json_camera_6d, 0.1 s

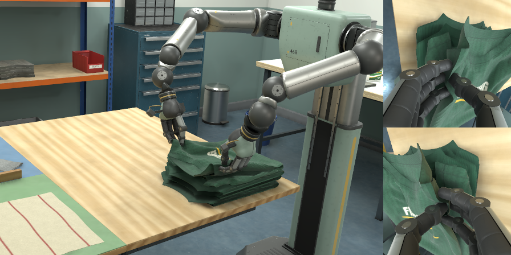R -43 48 1755, 25 96 -8, -58 22 78, 0, tips 0 -8 145, 23 -3 145, 0 10 148, -23 -3 144. L 111 118 1574, -38 67 64, -51 -73 45, 2, tips 0 11 146, 23 -2 146, 0 -9 149, -23 0 146. Base. Camera 733, 8 -94 -32
{"right": {"position": [-0.043, 0.048, 1.755], "rotation": [-0.771, 0.152, -0.618, -0.584, 0.218, 0.782], "gripper": 0.000, "thumb": [0.000, -0.008, 0.145], "index": [0.023, -0.003, 0.145], "middle": [0.000, 0.010, 0.148], "ring": [-0.023, -0.003, 0.144]}, "left": {"position": [0.111, 0.118, 1.574], "rotation": [-0.769, 0.155, -0.620, -0.512, -0.729, 0.453], "gripper": 0.002, "thumb": [0.000, 0.011, 0.146], "index": [0.023, -0.002, 0.146], "middle": [0.000, -0.009, 0.149], "ring": [-0.023, 0.000, 0.146]}, "base": [0.000, 0.000, 0.000]}

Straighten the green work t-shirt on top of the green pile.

{"right": {"position": [-0.044, 0.048, 1.757], "rotation": [-0.771, 0.148, -0.619, -0.573, 0.263, 0.776], "gripper": 0.000, "thumb": [0.000, 0.003, 0.140], "index": [0.023, -0.004, 0.144], "middle": [0.000, -0.002, 0.144], "ring": [-0.023, -0.004, 0.144]}, "left": {"position": [0.114, 0.121, 1.571], "rotation": [-0.769, 0.152, -0.621, -0.493, -0.759, 0.425], "gripper": 0.000, "thumb": [0.000, -0.003, 0.140], "index": [0.023, 0.001, 0.145], "middle": [0.000, 0.003, 0.144], "ring": [-0.023, 0.003, 0.144]}, "base": [0.000, 0.000, 0.000]}
